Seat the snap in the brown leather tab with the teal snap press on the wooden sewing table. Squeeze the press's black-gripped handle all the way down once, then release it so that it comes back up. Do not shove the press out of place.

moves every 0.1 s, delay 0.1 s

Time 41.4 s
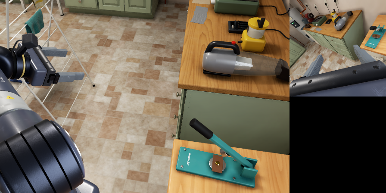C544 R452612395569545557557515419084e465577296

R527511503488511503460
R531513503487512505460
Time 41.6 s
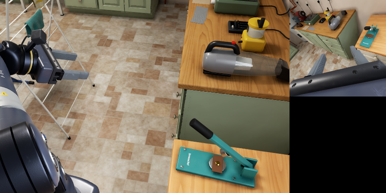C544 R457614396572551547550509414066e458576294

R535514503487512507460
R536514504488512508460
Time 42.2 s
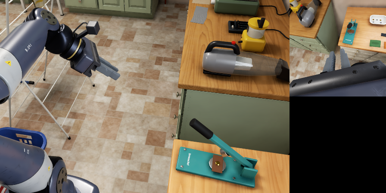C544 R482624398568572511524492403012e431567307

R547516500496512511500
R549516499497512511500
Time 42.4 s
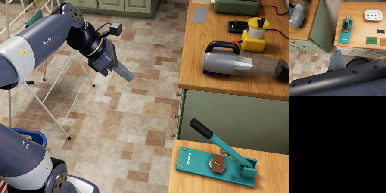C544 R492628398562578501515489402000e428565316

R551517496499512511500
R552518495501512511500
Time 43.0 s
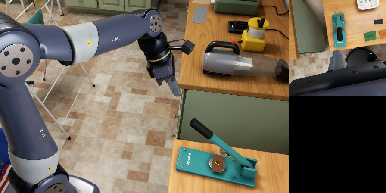C544 R526639393540591489491492401000e441564341

R547516483505511505500
R541513483505509504500
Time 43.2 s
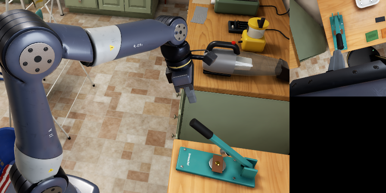C544 R537643389534594490483495402000e449565346

R531510485504507502500
R520507489502505501500
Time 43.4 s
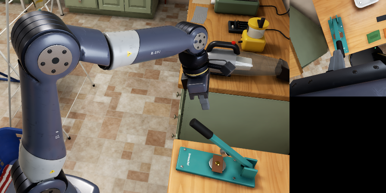C544 R546646385530595491477498403000e456567348

R510503495
R503500498501501500500
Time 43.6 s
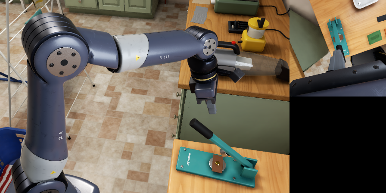C544 R549648383529595491474499404000e460568349

hold
hold
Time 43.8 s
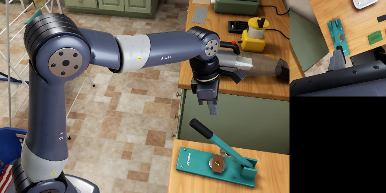C544 R550648383529595492473500404000e461568349

hold
hold
R498508501
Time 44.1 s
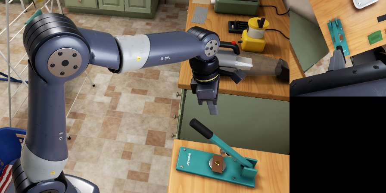C544 R550648383529595492473500404000e461568348

R496516503500499500500
R496524503
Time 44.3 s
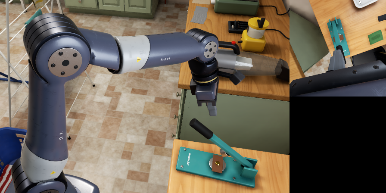C544 R549650383529595492473500404000e461568349

R496529502
R497530502
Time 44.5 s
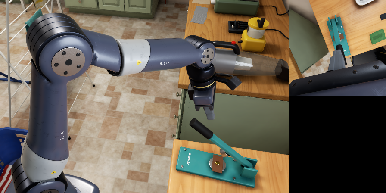C544 R548656384529595492474500403000e462569349

R496527502500499500500
R491524502
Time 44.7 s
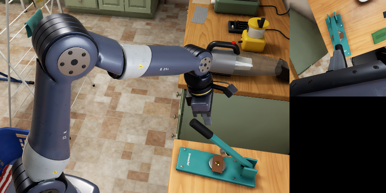C544 R548664385529595492475500403000e464570351

R486522503
R482526504500500501500
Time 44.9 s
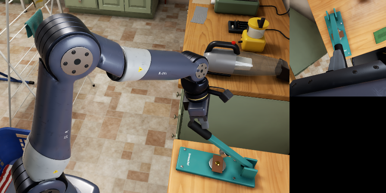C544 R546667385530595492475500403000e464570352

R481530504
R482534504
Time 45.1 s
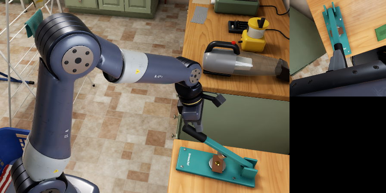C544 R542673386529595493475500403000e464570353

R484536503
R487535502500500502500
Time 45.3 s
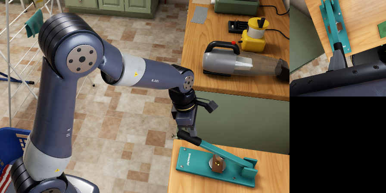C544 R539680387530595493475500403000e465571354

R489535501
R492532501
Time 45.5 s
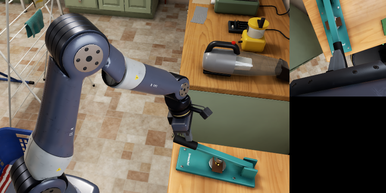C544 R536687388529596493475500403000e468573357

R494528500
R496524500
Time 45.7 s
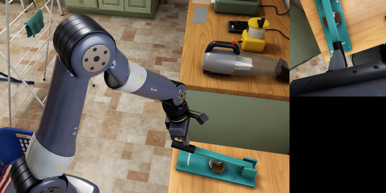C544 R535694388528596493475500403000e470574359

R498520499
R498516499
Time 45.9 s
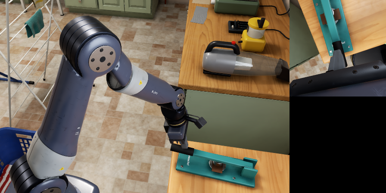C544 R534698388528596493475500403000e473576361

R499515499
R499516499
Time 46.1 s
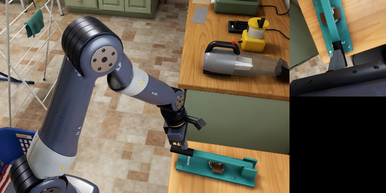C544 R534699388529596493475500403000e473577361

R499515499
R499515499
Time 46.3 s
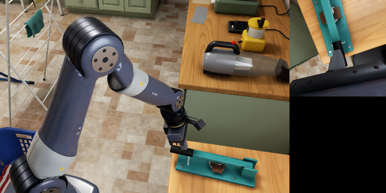C544 R534699388529595493475500403000e474577362

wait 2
R499517499
R499519499
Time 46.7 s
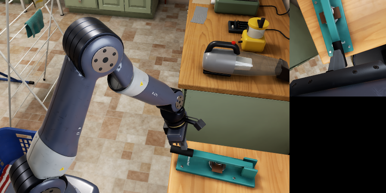C544 R534699388529595493475500403000e474577362

R499520499
R500521499
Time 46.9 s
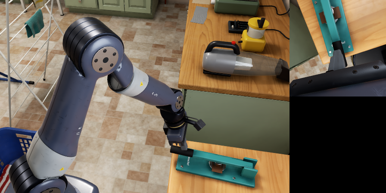C544 R534700389529595493475500403000e474577362

hold
R500521499
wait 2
R500514499
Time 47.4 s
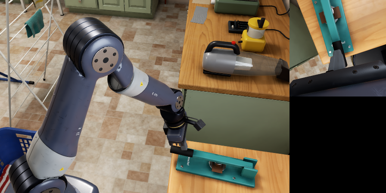C544 R534700389529595493475500403000e474577362

R500505498
R501493498
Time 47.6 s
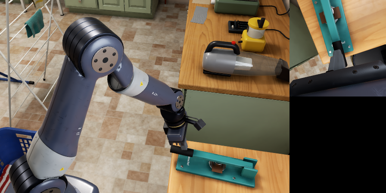C544 R534699388529596493475500403000e474577362

R502480498
R505468497
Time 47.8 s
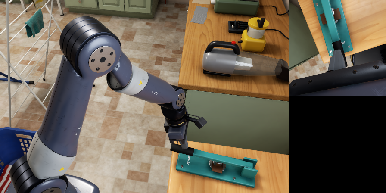C544 R534696388528596493475500403000e473576361

R509461497
R513460495
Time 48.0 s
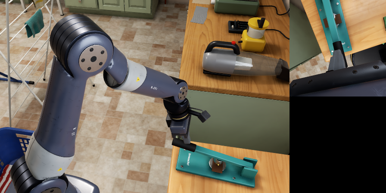C544 R536687388528596493475500403000e469574358

R517459495500501499500
R520462494
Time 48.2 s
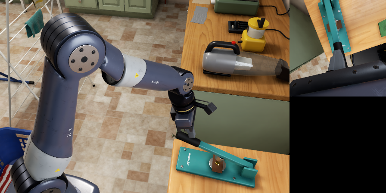C544 R539678387528596493475500403000e466572355

R522465494500500499500
R520471494
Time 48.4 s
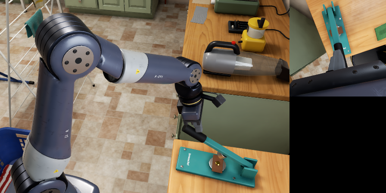C544 R544670386529595492474500403000e464570353

R517474495500500499500
R510481497
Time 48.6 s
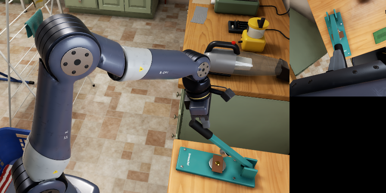C544 R549663384529595492475500403000e465570351

R506486499
R503492499
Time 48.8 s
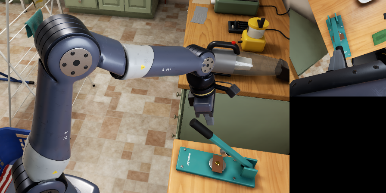C544 R550660384530595492475500403000e464570351

hold
hold
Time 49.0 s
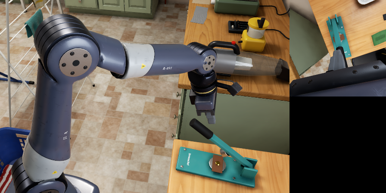C544 R550659384530595492475500403000e464570351

hold
R498495500500500500540
R496489501500500500540
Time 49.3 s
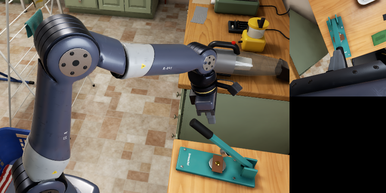C544 R550659384530595492475500403000e464570351

R493483502500500500540
R492480502500500500540
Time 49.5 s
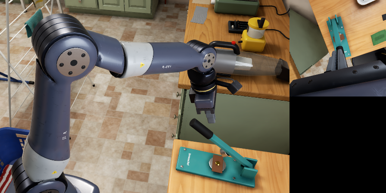C544 R550656384530595492475500403009e463569350

R491475502500500500540
R490473502500500501540
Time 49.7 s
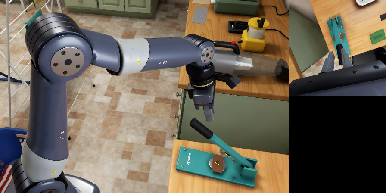C544 R548652385530595492475500403027e461568349

R490474502500500501540
R491475502500500500540
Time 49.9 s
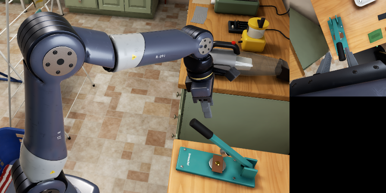C544 R545645385529595492475500403049e457567348

R492479502500500500540
R493484501500500501540
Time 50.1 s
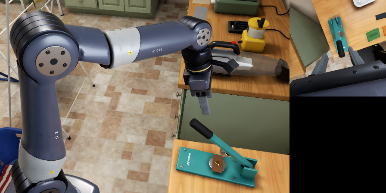C544 R544640386529595492475500403063e456567347

R495489501500500501539
R497492501
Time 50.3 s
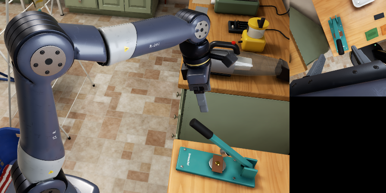C544 R542637386529595492475500403081e454566346

hold
hold
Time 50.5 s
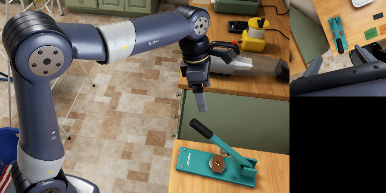C544 R542635386529596492475500403099e454566346

hold
hold
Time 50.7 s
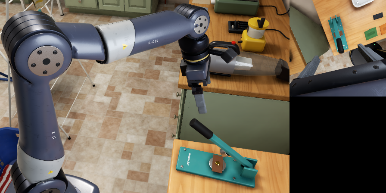C544 R542635386529596492475500403110e454566346

hold
hold
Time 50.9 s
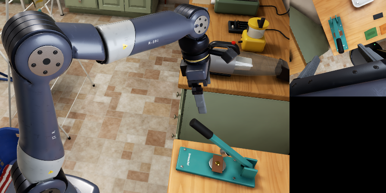C544 R542635386528596492475500403110e454566346

hold
hold
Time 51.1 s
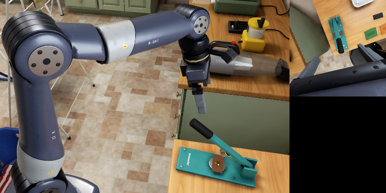C544 R542635386528596492475500403110e454566346

hold
hold
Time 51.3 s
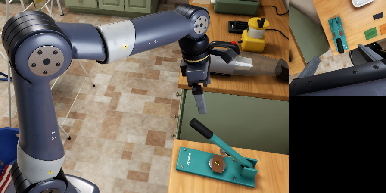C544 R542635386528596492474500403110e454566346

hold
hold
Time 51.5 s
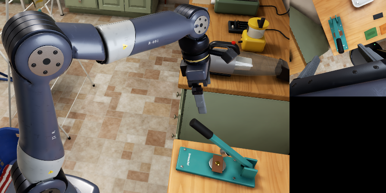C544 R542635386528596492474500403110e454566346

done
